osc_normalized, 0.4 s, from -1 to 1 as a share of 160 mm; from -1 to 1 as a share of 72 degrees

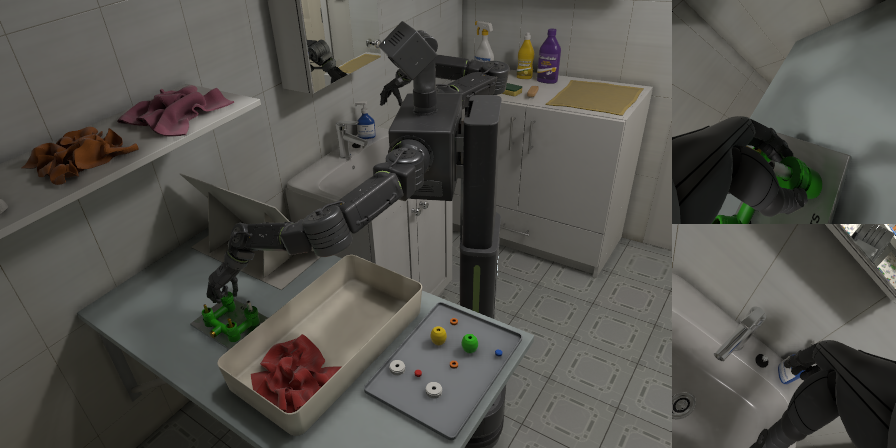R 273 -536 207, 0 0 -100, 90 -43 0, 81, tips 13 -10 103, 18 89 104, 3 90 105, -11 90 102, -24 88 86. L 540 457 57, -1 0 -100, -81 -58 0, 32, tips 13 -16 105, 20 -61 105, 5 -61 105, -8 -34 55, -18 -33 50. Base. Camera -204 1449 1038, 30 -78 -55, -95 -29 -11

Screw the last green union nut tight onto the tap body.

[-0.002, 0.003, 0.002, 0.000, 0.000, 0.000, -1.00, 0.000, 0.000, 0.000, 0.000, 0.000, 0.000, 0.000, 0.000, 0.000, 0.000, 0.000, 0.000, 0.000, 0.000, 0.000, -0.006, -0.004, -0.003, -0.007, 0.009, -0.524, 0.63, 0.008, -0.060, -0.021, -0.003, 0.036, -0.008, -0.003, 0.039, -0.016, 0.000, 0.000, -0.009, 0.006, 0.000, -0.009, 0.000, 0.000, 0.000]
